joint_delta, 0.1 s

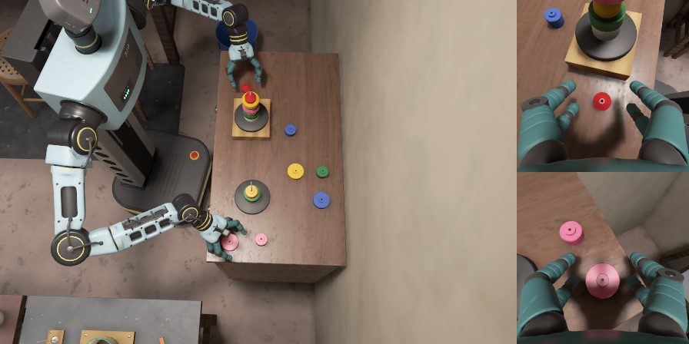R joints 21 71 -45 118 27 -61 159, 509 -357 37, 60 -16 -78, -26 -97 0, 73, tips 19 -44 131, 19 45 131, -19 44 131, -19 -44 131. L joints -13 44 4 125 71 -77 47, 408 208 65, 26 -55 -80, -90 -43 0, 72, tips 19 44 131, 19 -44 131, -19 -44 131, -19 44 131. Torso joints 737. Base. Camera 650 -550 1332, -9 32 -94, 97 24 -1

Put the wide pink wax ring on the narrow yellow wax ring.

R494491495488486509503499t500500500i500501500m500501500r500500501 L499500500500500500500499t500500500i500500500m500500500r500500500 B500500500
